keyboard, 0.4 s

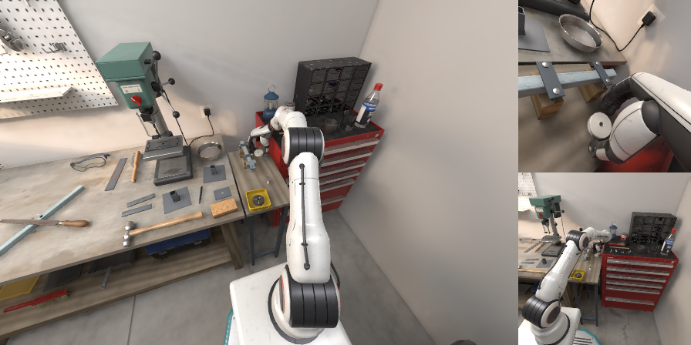R -1 663 831, 0 100 0, -81 0 59, 66, tips 21 23 177, 34 110 178, 9 111 178, -14 57 94, -31 56 84. Base. Head -18 45. Camera 684, 0 71 70, 100 0 0

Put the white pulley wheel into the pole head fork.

> x32 thumb 0 3 0 index 0 -6 0 middle 0 -8 0
